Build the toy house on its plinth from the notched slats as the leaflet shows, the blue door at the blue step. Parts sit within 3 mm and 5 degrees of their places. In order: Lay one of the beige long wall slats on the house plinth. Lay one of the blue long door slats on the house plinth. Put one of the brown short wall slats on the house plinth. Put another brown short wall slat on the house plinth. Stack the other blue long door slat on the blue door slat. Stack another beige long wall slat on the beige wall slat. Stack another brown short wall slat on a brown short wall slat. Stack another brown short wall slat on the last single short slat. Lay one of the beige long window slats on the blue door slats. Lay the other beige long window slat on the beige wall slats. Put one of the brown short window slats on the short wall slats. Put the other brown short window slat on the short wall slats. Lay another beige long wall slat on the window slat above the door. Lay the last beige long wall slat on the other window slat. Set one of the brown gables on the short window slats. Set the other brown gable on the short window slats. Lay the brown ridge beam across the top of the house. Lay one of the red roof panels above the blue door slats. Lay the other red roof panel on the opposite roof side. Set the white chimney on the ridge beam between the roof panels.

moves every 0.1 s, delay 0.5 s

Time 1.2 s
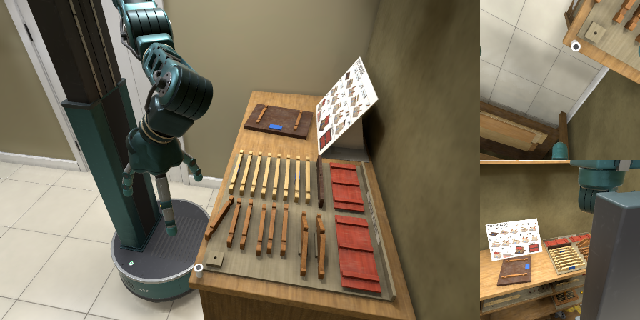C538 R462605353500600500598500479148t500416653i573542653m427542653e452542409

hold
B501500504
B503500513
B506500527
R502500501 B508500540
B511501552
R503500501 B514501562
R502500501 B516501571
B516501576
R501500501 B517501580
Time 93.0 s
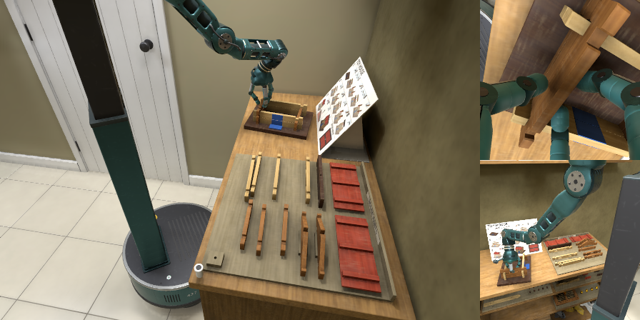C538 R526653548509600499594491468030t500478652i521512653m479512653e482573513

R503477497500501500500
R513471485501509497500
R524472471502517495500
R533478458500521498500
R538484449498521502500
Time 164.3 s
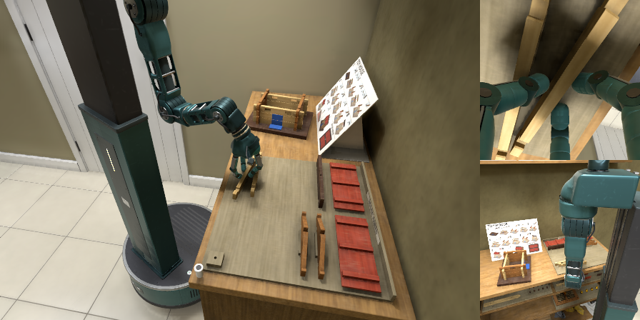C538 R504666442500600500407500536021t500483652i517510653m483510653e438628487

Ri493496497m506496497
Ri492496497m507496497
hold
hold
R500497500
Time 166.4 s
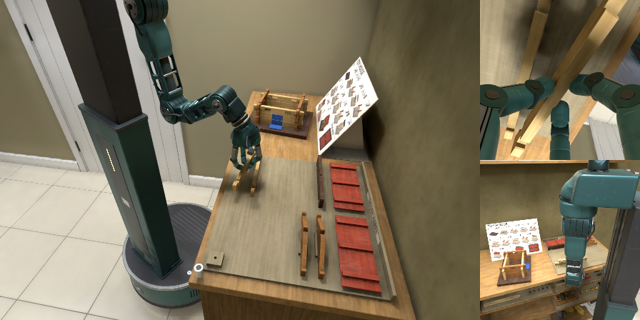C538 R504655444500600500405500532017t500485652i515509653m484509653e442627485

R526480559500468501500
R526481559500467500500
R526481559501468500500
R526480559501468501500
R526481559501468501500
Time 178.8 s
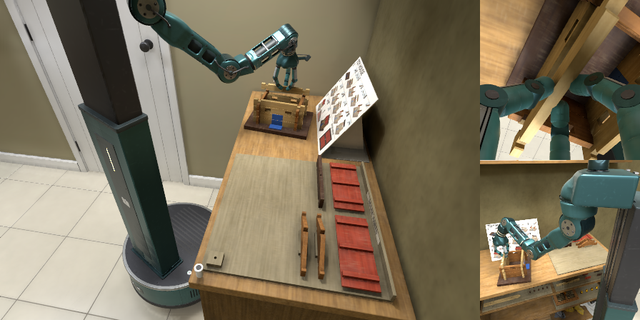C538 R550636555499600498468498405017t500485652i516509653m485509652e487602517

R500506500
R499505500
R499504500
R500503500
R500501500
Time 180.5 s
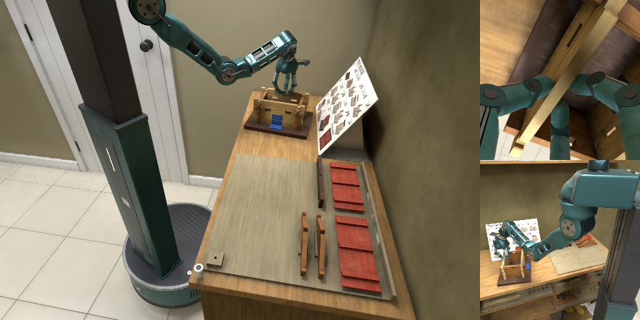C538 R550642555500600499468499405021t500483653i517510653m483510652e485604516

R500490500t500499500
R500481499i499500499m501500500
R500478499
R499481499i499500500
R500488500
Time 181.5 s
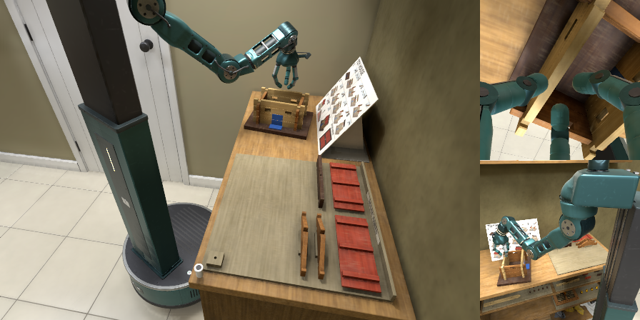C538 R550633554501600499468499405028t500478652i520511652m481511652e487601517

B477500493
B465500489
B454501485
B446501481
B438501480
B434501480
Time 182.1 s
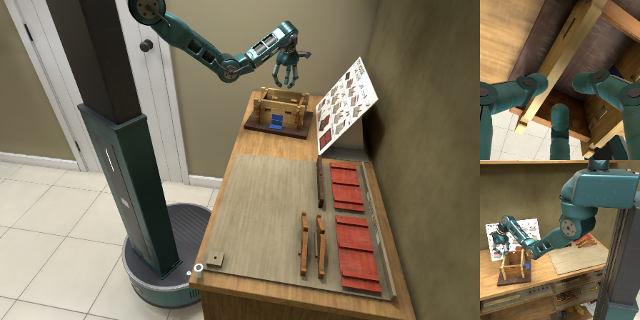C538 R549634552500600499467499406028t500478652i519511653m481511652e485601513

B431501477
R499499499 B431501477
B431502477
B435501478
B441501482
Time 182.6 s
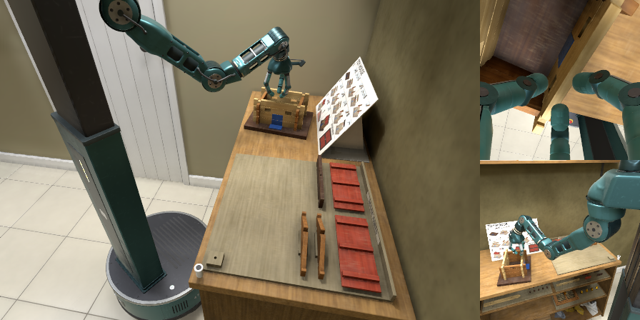C538 R536633524500600499462499408028t500478652i519511653m481511652e468601488

B449501485
R501501503 B458501486
R501501502 B470500490
B481500495
B492500497
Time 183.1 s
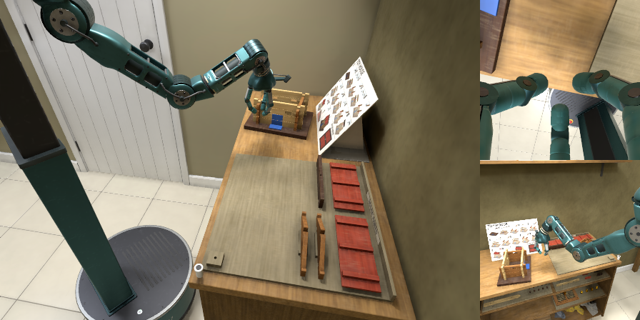C538 R515633488500600499455499411028t500478652i519511653m481511652e446601458

B501500493
B508500483
B513500471
R501500499 B518500460
R501500498 B522499450
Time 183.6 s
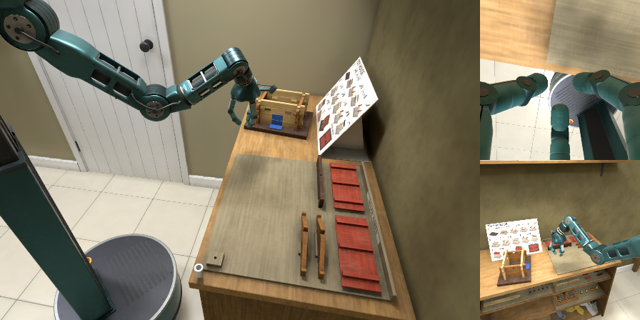C538 R504633472500600499451500413028t500478652i519511653m481511652e436601447

R501501499500501500500 B526499440
R501501499 B529498433
B532498427
R501500499 B535498422
B536497418
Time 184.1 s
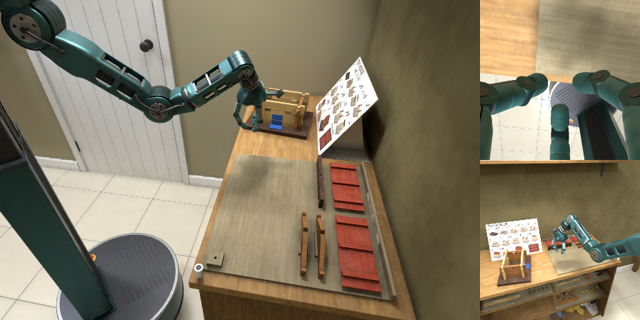C538 R512633462500600499444499417028t500478652i519511653m481511652e444601442

B537497415
B537497416
B537497419
B535497420
B533498425
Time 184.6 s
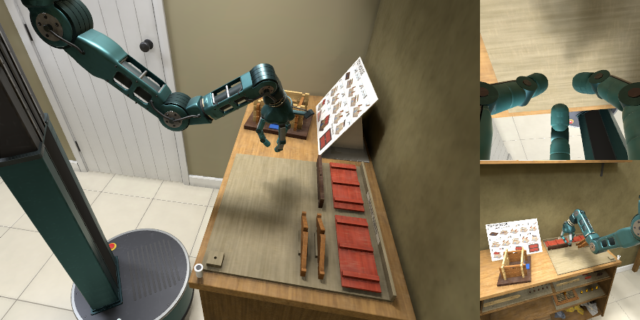C538 R531633431500600499424499435028t500478652i519511653m481511652e460601428

B530498432
B527498439
B523499447
B519499458
R500500501 B514499468
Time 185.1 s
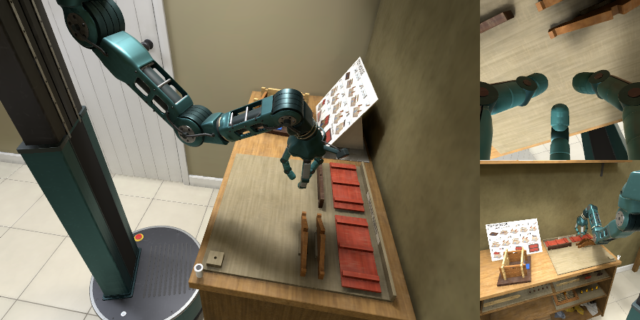C538 R542633390499600499408499460028t500478652i519511653m481511652e472601408

R500499502 B509499479
B504500491
R499499502
hold
hold
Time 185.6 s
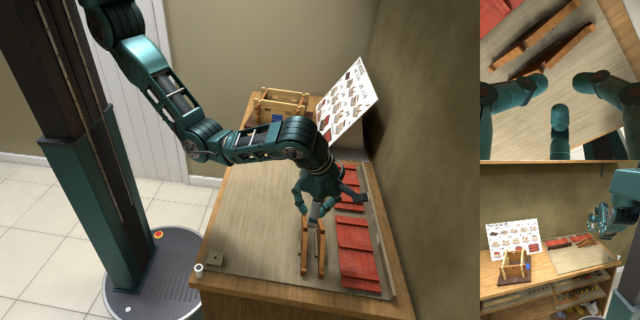C538 R542633361499600499402499478028t500478652i519511653m481511652e477601395

hold
hold
R504504504496504500500t500498500i502501500m498501500
R509510510492509501500
R515519517488514501500
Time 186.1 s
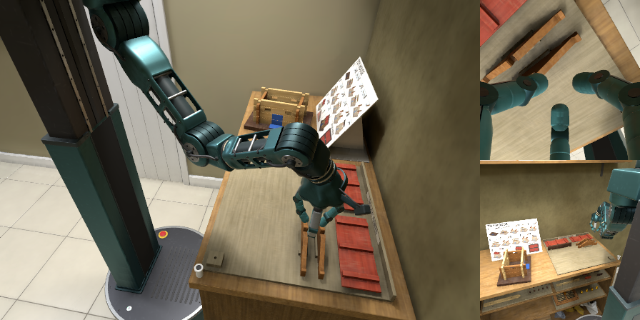C538 R541633359499600499402499481028t500478652i519511653m481511652e478601394

R519525520485517501500
R519529521483518500500
R518528519483517499500
R513524514487513498500
R509517509491508498500
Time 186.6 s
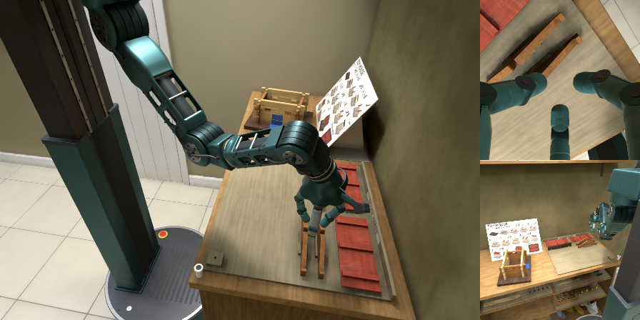C538 R544636361498600492401497489031t500476652i521512653m480512652e478605400

R504509504495504499500
hold
hold
R500500500
R501500501
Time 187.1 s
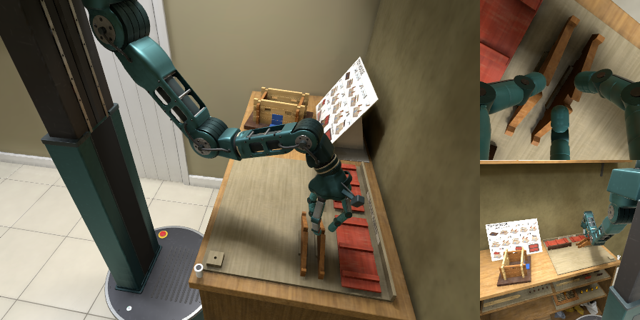C538 R552649369494595469402499517032t500476652i521512653m479512652e479610414

R502500504
R503502507501499500500
R502510506
R501519503
R500523500
R500521500
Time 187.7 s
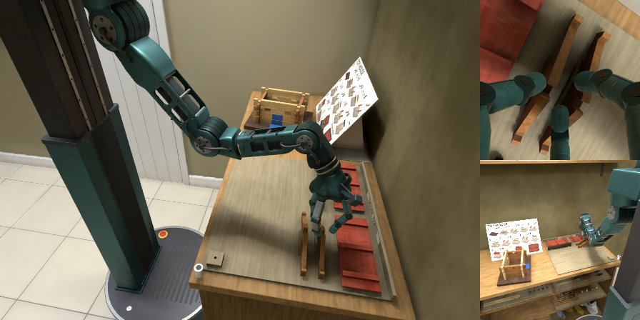C538 R553650370493594466402500519032t500476652i521512653m479512652e479610415

R500516500
R501511500
R501505500
hold
R500500500
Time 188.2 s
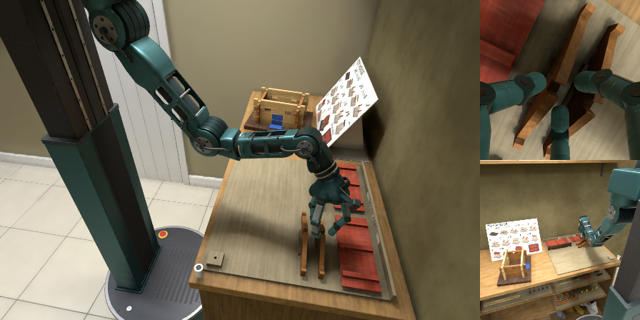C538 R554658372493594467402500519032t500476652i521512653m479512652e478611416

hold
Rt500504501i496498500m504498500
Rt500508499
Rt500509498i496498500m504498501
Rt500510497i497498500m503498500
Rt500509497m503498500
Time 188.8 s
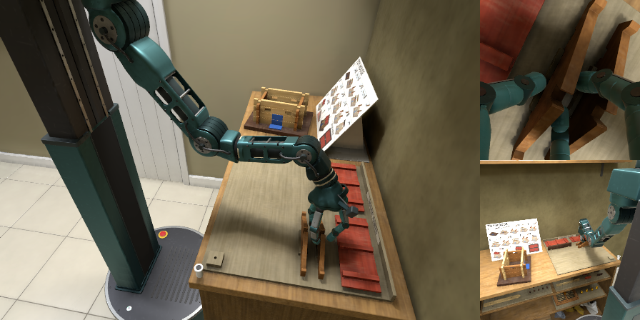C538 R554662372494594467402500519032t500476652i521512653m479512652e478611416

Rt500509498i496498499m505497499
Ri494497499
Rt500509497i494496498m506496498
Rt500510496i493496497m507496497
Ri493496497
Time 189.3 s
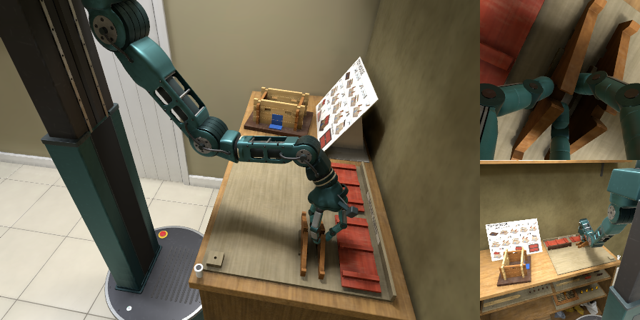C538 R554662372494594467402500519020t500485651i518510653m482510653e478611416

Rm507496497
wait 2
R500498500
R500494500
R500489500
R500485500
R500484500
R500486500
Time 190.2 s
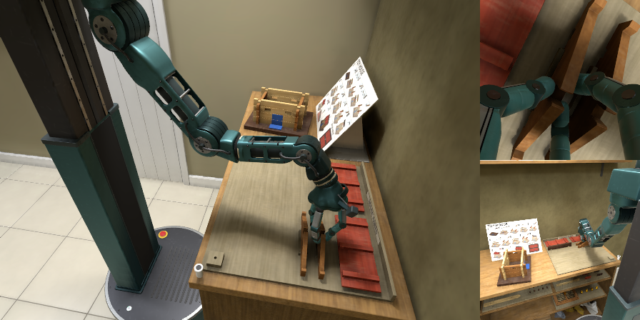C538 R554661372493594467402500519018t500486653i516509653m484509653e478611416

R500492500
hold
hold
hold
R501490506501497501500
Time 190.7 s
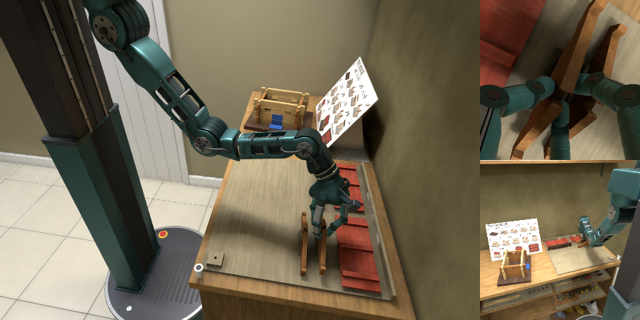C538 R554655372494594467402500518018t500485653i516509653m484509653e479611416

R503479515502493502500
R506471529504486503500
R506471542506480505500
R507474554507474506500
R508478563508470507500
R507482567509468507500
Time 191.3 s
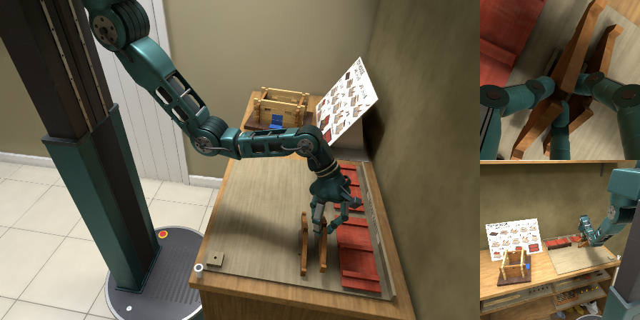C538 R554652373494594468401499516018t500485653i516509653m484509653e480610416

R505483568509467506500
R503483568509467505500
R501484568509468504500
R499484568509468503500
R497484568508468502500
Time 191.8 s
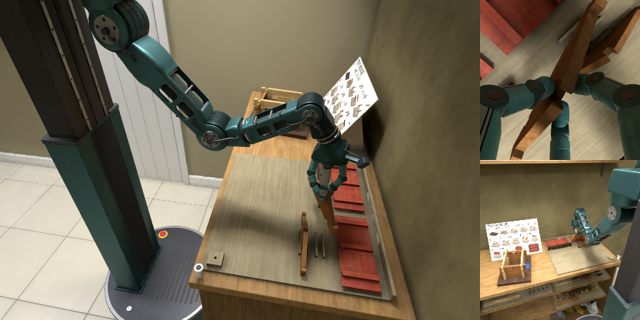C538 R558639399497597476404490474018t500485653i516509653m484509653e484608422

R495484568508468502500
R494484568508467501500
R492485567508468500500
R490484568507468499500
R488484567507468498500
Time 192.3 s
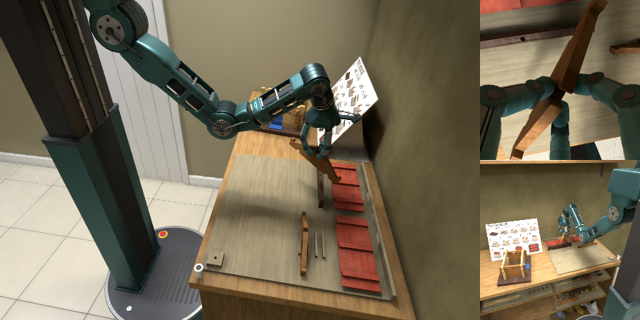C538 R558631434500599489435491424018t500485653i516509653m484509653e489604431

R487484567507468497500
R485485566507469496500
R483485565507470495500
R481489565508471493500
R479494564508471492500
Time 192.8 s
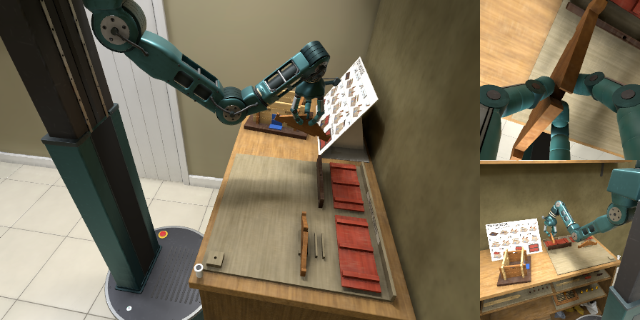C538 R554623469503600501487502401018t500485653i516509653m484509653e494598444

R477501564506470492500
R476507564505469491500
R474512563504468491500
R474514561503468491500
R475517554501470492500
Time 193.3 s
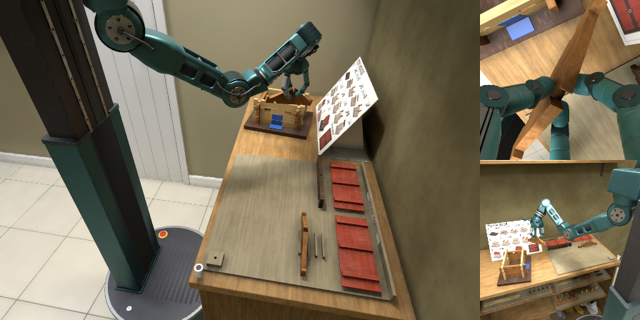C538 R545616503508598517541512410018t500485653i516509653m484509653e493593459

R478519544501475493500
R484518530501482494500
R490515518502489496500
R496509508
hold
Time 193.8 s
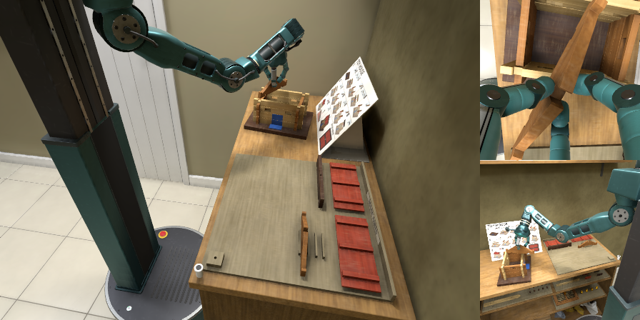C538 R532621536510595528584507447018t500485653i516509653m484509653e489587476

R500500499500500500500
hold
R500500500
R500503500
R500506499
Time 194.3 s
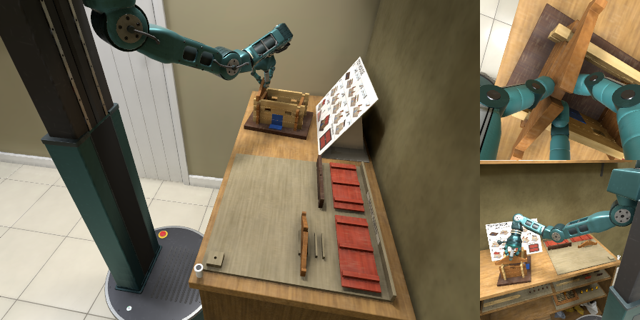C538 R526629548510594532595501468018t500485653i516509653m484509653e487584481

R499508498
R500507499
R500506500
R500505500
R500505500
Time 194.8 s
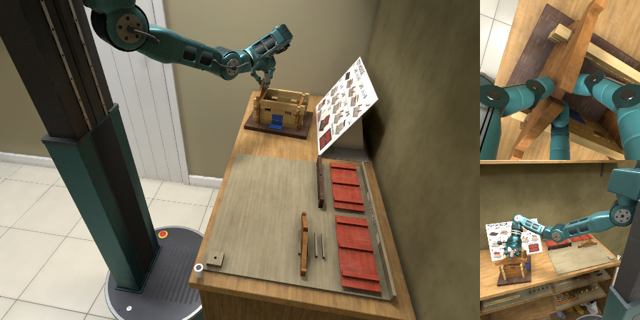C538 R526630547510594532595501468018t500485653i516509653m484509653e487584481

R500505500
hold
hold
hold
Rt500505498i500500499m500500499
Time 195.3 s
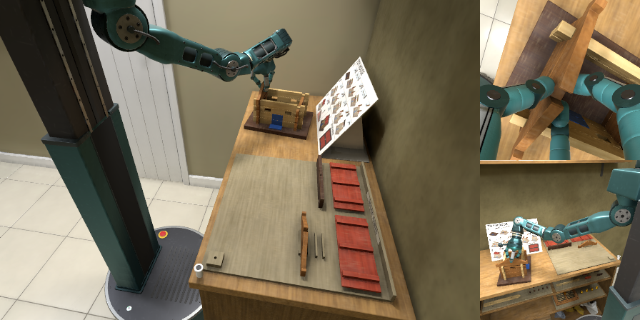C538 R526633547510594532595501468018t500485653i516509653m484509653e486585481

Rt500499500i499500500m501500500
Ri501500500m499500500
Rt500499500i501501500m499501500
Rt500499500i502501500m498501500
Rt500498499i503502500m497502500
Rt500492499i506504500m493504500
Ri504502499m495503499
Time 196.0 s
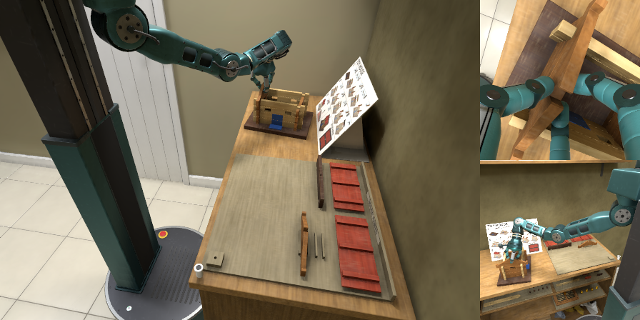C538 R526634547510594532595501468020t500484653i517510653m484510653e486585481

Rt500495500i501501499m498501499
Rt500499500m501499500
R501491499
R501480499m501499500
R504469494503505500500
R507464485505510500500
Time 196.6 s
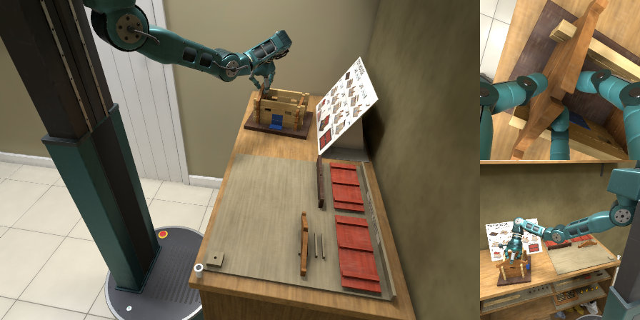C538 R526634547510594532595501468034t500476652i522513653m477513653e486585481

R514473467506515502500
R520486450507519504500
R524499439506521507500
R524504437504521508500
R522507438503519508500
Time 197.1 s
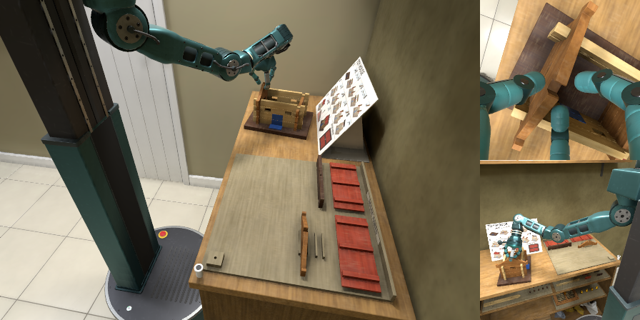C538 R527625546512593534593502464033t500475653i521512652m479512653e487587479

R520507438503518508500
R518507437502518508500
R517507436502518507500
R515508435502518507500
R513507436502518508500
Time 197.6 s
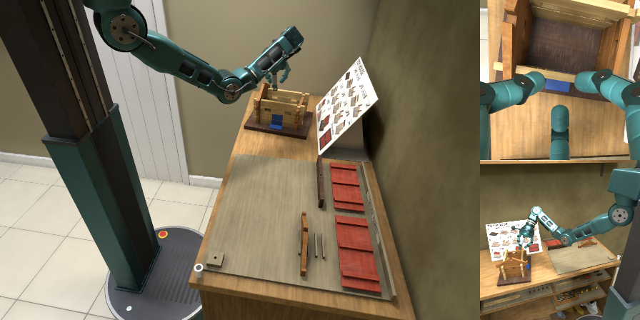C538 R538620519515591538575514435033t500475653i521512652m479512653e488599459

R511507435501518508500
R509507435501518508500
R508507435501518508500
R507507435501517508500
R505507435501517508500
